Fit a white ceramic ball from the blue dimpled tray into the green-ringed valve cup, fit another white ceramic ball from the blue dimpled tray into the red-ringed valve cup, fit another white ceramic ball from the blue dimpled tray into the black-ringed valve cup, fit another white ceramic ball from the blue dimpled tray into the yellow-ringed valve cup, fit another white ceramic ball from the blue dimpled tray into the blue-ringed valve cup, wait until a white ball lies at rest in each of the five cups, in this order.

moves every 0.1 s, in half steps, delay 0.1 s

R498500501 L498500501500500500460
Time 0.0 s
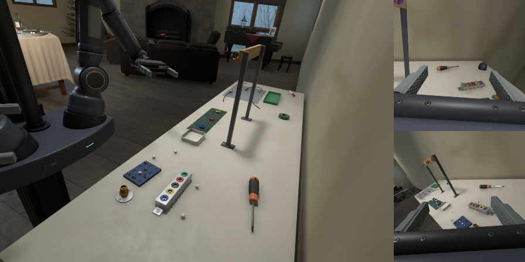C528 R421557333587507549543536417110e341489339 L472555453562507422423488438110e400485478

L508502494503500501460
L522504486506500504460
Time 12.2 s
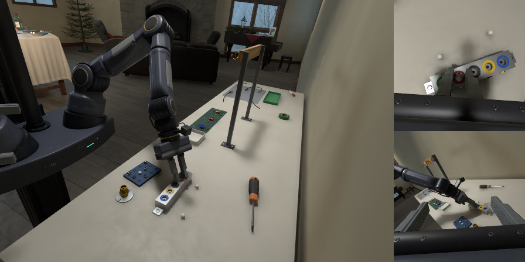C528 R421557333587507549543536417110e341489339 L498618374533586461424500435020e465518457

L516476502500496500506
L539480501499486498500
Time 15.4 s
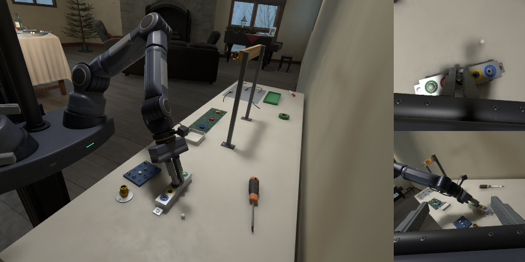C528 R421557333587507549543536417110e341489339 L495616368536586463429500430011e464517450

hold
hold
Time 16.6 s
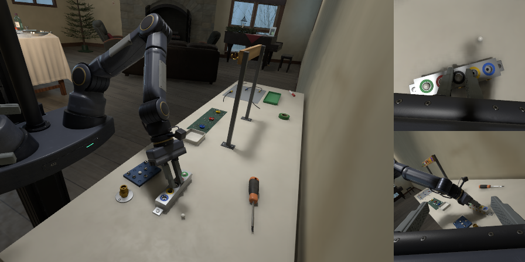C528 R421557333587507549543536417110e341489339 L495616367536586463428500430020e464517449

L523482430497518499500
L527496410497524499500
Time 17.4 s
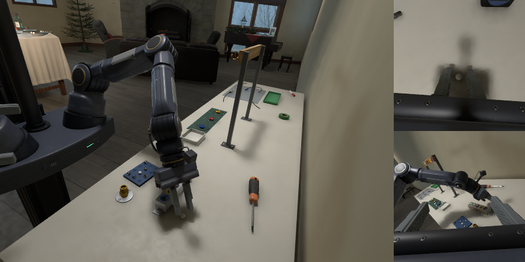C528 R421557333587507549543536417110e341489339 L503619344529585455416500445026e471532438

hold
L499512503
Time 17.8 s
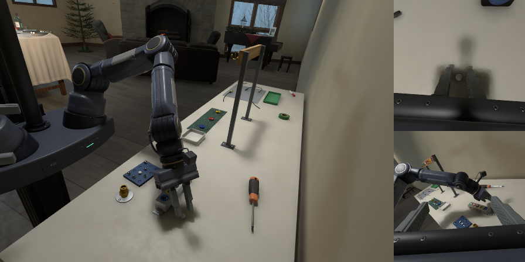C528 R421557333587507549543536417110e341489339 L503622344530585455416500445026e471534437

L498518501
hold
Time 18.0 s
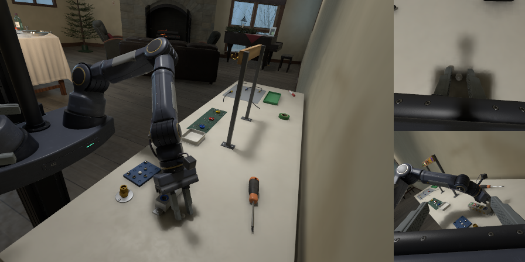C528 R421557333587507549543536417110e341489339 L503624344530584455416500445026e471535437

hold
hold
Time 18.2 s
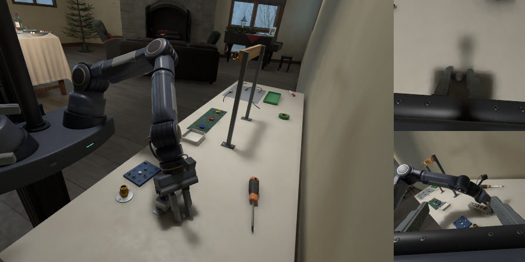C528 R421557333587507549543536417110e341489339 L503624344530584455416500445026e471535437

L499500503500500500483
hold
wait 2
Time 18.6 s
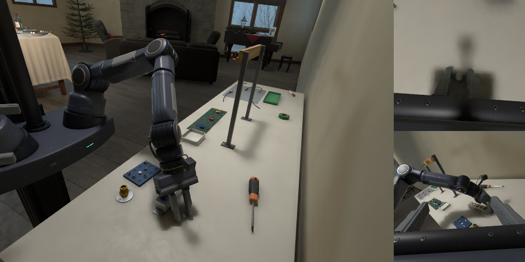C528 R421557333587507549543536417110e341489339 L503624344530585455416500445016e471535437

hold
hold
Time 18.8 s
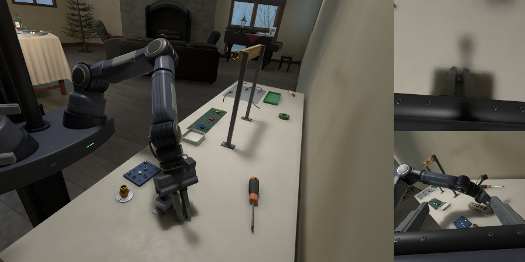C528 R421557333587507549543536417110e341489339 L503624344530585455416500445011e471535437

L499490503
L497478503498500501497
L489462515
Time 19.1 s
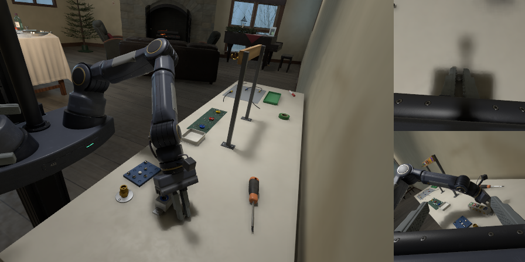C528 R421557333587507549543536417110e341489339 L503623344529584455416500445011e471534437

L479446533501500502500
L469448550503498501500
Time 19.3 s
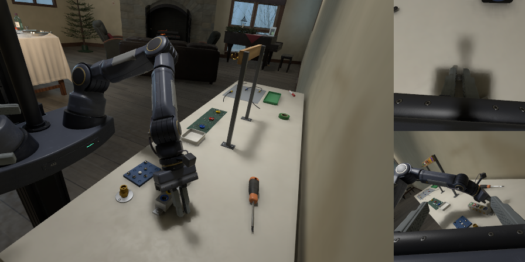C528 R421557333587507549543536417110e341489339 L501619346529584455416499445011e470530441

L459468563503498501500
L458492561503500501500
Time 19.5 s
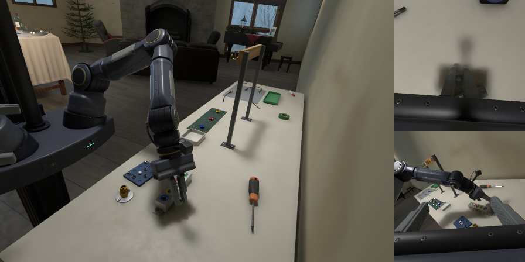C528 R421557333587507549543536417110e341489339 L498614352529585456417500444011e468524446

L467510551
L479520533
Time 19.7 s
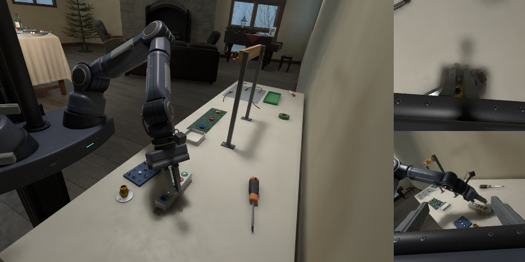C528 R421557333587507549543536417110e341489339 L494614358529585457417500444011e466521449

L487522516
L494514507
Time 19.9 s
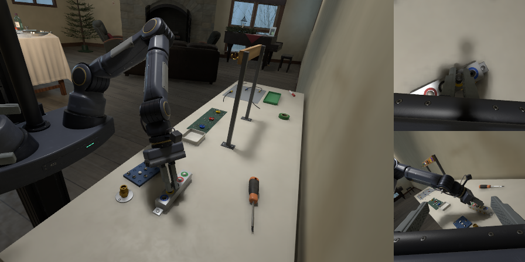C528 R421557333587507549543536417110e341489339 L492616361529585457417500445011e466520449

L496506502
hold
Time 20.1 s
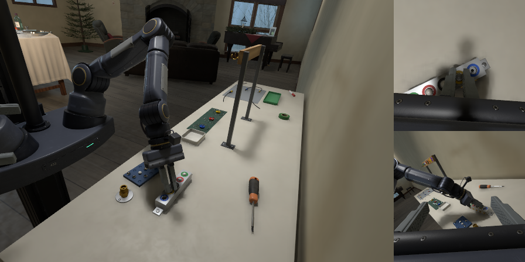C528 R421557333587507549543536417110e341489339 L492617361529585457417500445011e466521449

hold
hold
L499498503500500500509
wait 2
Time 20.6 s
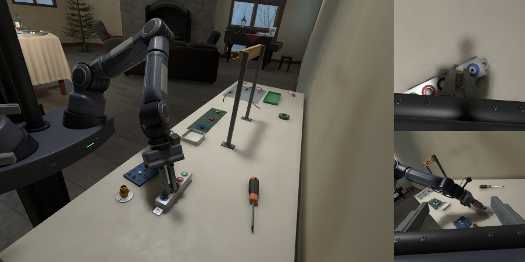C528 R421557333587507549543536417110e341489339 L491618361529586457417500445011e466521449

hold
hold
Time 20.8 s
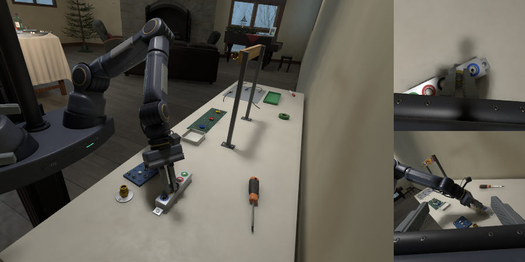C528 R421557333587507549543536417110e341489339 L491618361529586457417500445020e466521449

hold
L495492504
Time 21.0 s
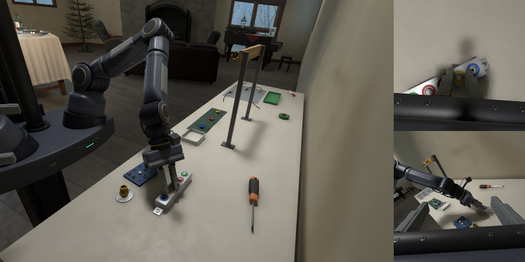C528 R421557333587507549543536417110e341489339 L491618361529586457417500445020e466521449

L488482512
L466476527500508500506
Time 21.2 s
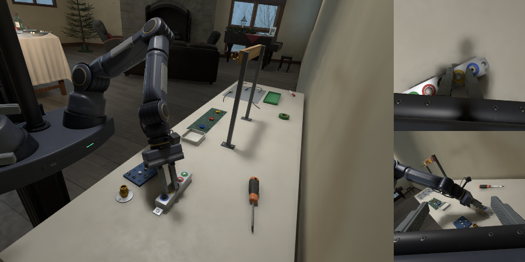C528 R421557333587507549543536417110e341489339 L490616362529585457417500445020e465519450

L440474547497520499500
L423482560497530499500e479470568
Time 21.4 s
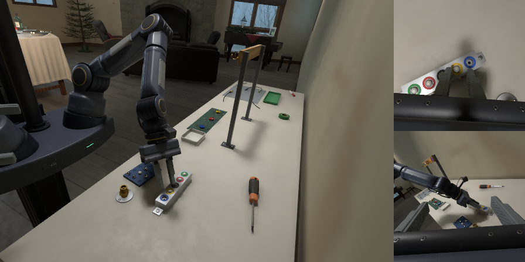C528 R421557333587507549543536417110e341489339 L485613366526585454413500450026e463515454

L416492568497536499500
L416504564496536500500
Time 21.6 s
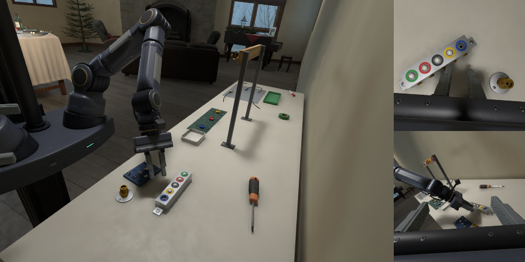C528 R421557333587507549543536417110e341489339 L476612373521585451408500461026e460513462

L423514559496532500500
L437520546497524499500
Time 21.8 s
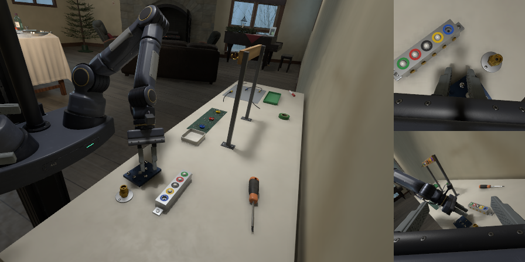C528 R421557333587507549543536417110e341489339 L468614379515584447404500473026e458510467

L460520530
L480516515
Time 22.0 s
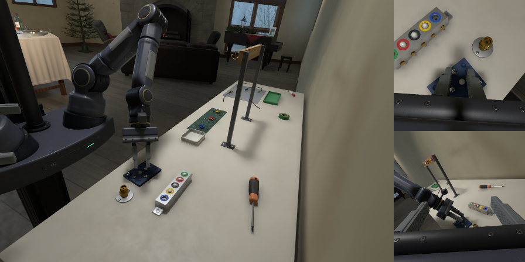C528 R421557333587507549543536417110e341489339 L464616382513583446403501478026e458511468

L492508506
hold
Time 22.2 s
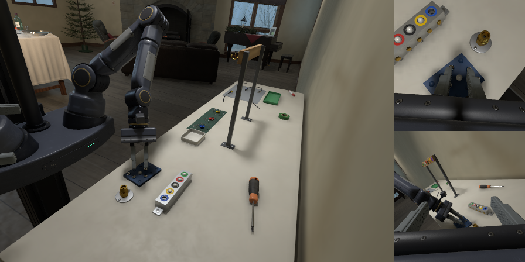C528 R421557333587507549543536417110e341489339 L463617383513583446403500477026e459512469

L498498501500502500500
hold
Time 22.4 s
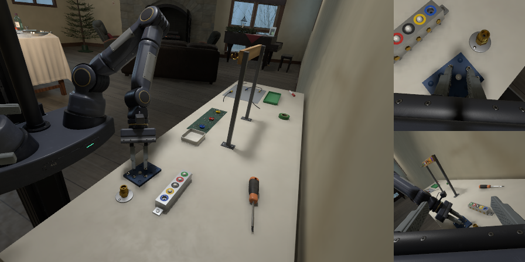C528 R421557333587507549543536417110e341489339 L463617383512583446402500478026e459512469

hold
hold
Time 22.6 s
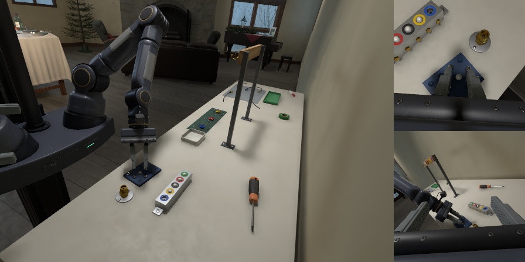C528 R421557333587507549543536417110e341489339 L463617383512583446402500478026e459511469

L498516501
L497528499
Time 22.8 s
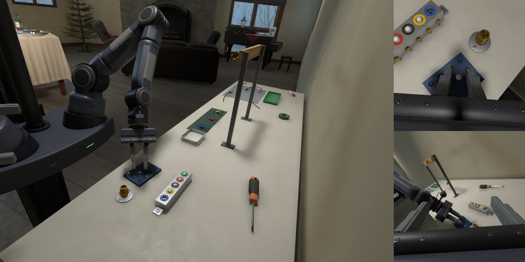C528 R421557333587507549543536417110e341489339 L463618383512583446402500478026e460513469

L499528498
L500518500
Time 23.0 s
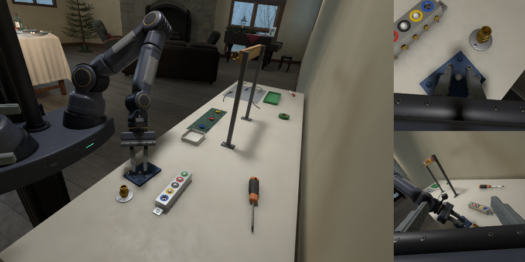C528 R421557333587507549543536417110e341489339 L463621382512583446402500478026e463517469

hold
hold
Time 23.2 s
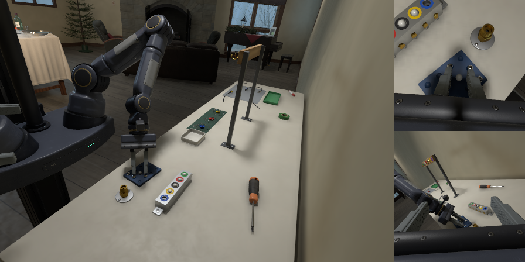C528 R421557333587507549543536417110e341489339 L463622382512583446402500478026e464519469

hold
L499500503500500500483
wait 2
L498498501
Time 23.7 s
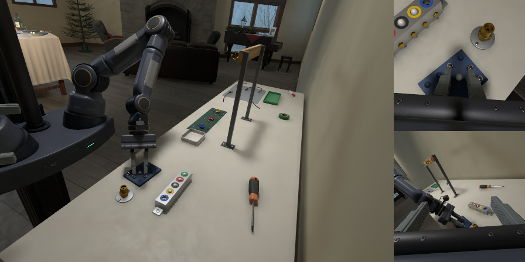C528 R421557333587507549543536417110e341489339 L463622383512583446402500478026e464519469

hold
hold
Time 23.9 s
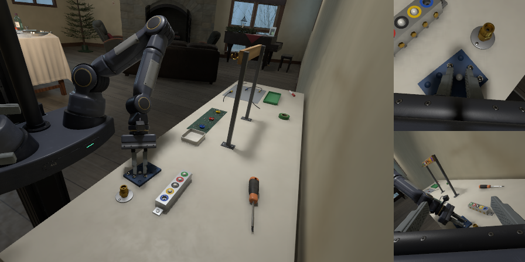C528 R421557333587507549543536417110e341489339 L463622383512583446402500478012e464518469

L502492499
L505478496500498500500
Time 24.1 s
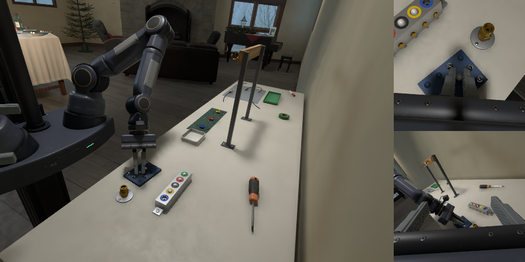C528 R421557333587507549543536417110e341489339 L463622383512583446402500478011e464518469

L516464480500494500497
L535454459500486500500
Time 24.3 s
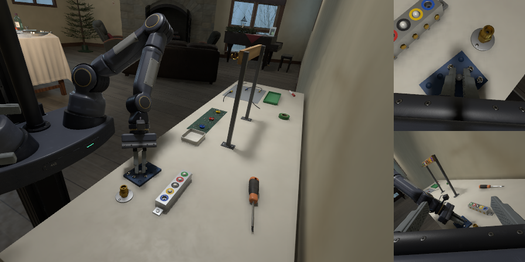C528 R421557333587507549543536417110e341489339 L464620382512583446403500477011e461513467

L551458440503478501500
L563468428503472501500
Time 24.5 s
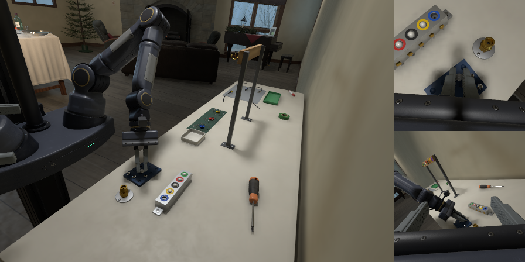C528 R421557333587507549543536417110e341489339 L468615376516583447404500471011e459510462

L565488427503470501500
L567500426503470501500
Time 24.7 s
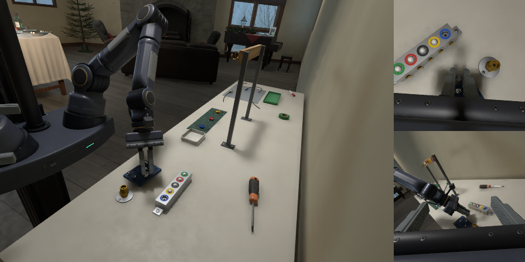C528 R421557333587507548543536417110e341489339 L475612368520584450408500461011e461513456

L559510434503476501500
L545518448503482501500
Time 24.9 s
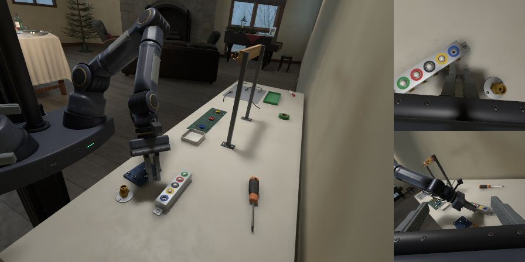C528 R421557333587507548543536417110e341489339 L482613361525585454412499452011e463517449

L530520468502488499500
L516518482
